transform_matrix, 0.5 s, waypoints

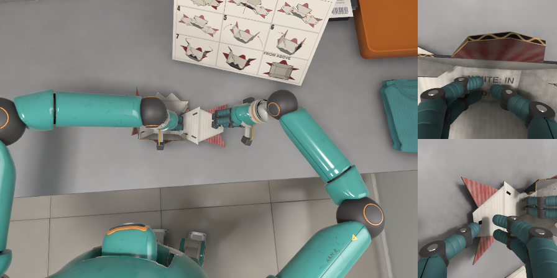R 488 -169 865, -2 58 -82, -3 82 58, 17, tips 0 -19 146, 12 15 146, -12 15 146. L 478 -5 837, 14 -2 -99, -4 100 -2, 9, tips 0 12 143, 12 -13 143, -12 -15 146. Base. Camera 242 -149 1772, 21 2 -98, 8 -100 0
right matrix: -0.999 -0.030 -0.018 0.488 -0.034 0.816 0.577 -0.169 -0.003 0.577 -0.817 0.865; gripper: 0.017; thumb: 0.000 -0.019 0.146; index: 0.012 0.015 0.146; middle: -0.012 0.015 0.146
left matrix: -0.990 -0.036 0.140 0.478 -0.039 0.999 -0.019 -0.005 -0.139 -0.024 -0.990 0.837; gripper: 0.009; thumb: 0.000 0.012 0.143; index: 0.012 -0.013 0.143; middle: -0.012 -0.015 0.146
base: 0.000 0.000 0.000

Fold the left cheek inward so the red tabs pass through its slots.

right matrix: -0.999 -0.030 -0.014 0.488 -0.033 0.898 0.438 -0.147 0.000 0.439 -0.899 0.893; gripper: 0.001; thumb: 0.000 -0.014 0.145
left matrix: -0.990 -0.036 0.138 0.478 -0.038 0.999 -0.007 0.000 -0.138 -0.012 -0.990 0.826; gripper: 0.016; thumb: 0.000 0.016 0.145; index: 0.012 -0.017 0.147; middle: -0.012 -0.016 0.147
